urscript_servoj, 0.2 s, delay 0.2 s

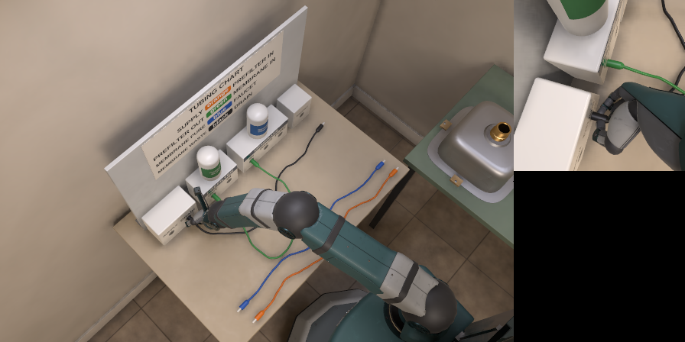R joints -21 67 85 6 129, 659 253 822, 44 68 -59, 2 -66 -75, 0, tips 12 36 105, 18 59 108, 6 45 63. Torso joints 733. Camera 148 403 2287, 32 -26 -91, -62 -79 1
servoj([-0.3719, 1.1609, 1.4759, 0.1069, 2.2471])
rq_move(254)
set_thumb([0.012, 0.036, 0.105])
set_index([0.018, 0.059, 0.108])
set_middle([0.006, 0.045, 0.063])
set_torso([0.733])

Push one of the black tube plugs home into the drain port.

servoj([-0.3728, 1.1498, 1.4962, 0.0962, 2.2452])
rq_move(223)
set_thumb([0.012, 0.025, 0.105])
set_index([0.016, 0.070, 0.108])
set_middle([0.006, 0.044, 0.066])
